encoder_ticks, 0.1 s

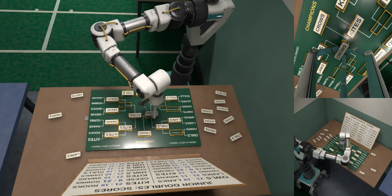R joints 74 84 -68 112 -93 90 37, 433 -401 847, 1 0 -100, -98 18 -1, 22, tips 0 -22 200, 10 10 198, -11 10 198. Torso joints 271. Base. Camera 825 -595 1743, -47 18 -87, 24 97 8
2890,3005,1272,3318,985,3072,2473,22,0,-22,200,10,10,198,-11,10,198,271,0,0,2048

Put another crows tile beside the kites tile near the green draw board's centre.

2884,3003,1268,3320,978,3066,2471,6,0,-13,197,7,4,196,-9,5,197,271,0,0,2048
